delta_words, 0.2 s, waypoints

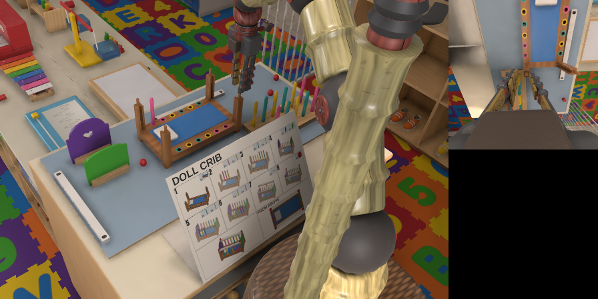R 89 811 1121, -1 100 1, -62 -1 78, 30. Base. Camera 1037, 4 70 71, 100 -5 0

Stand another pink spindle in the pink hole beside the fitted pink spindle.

R right 100 down 20 tipright 1 B501500500
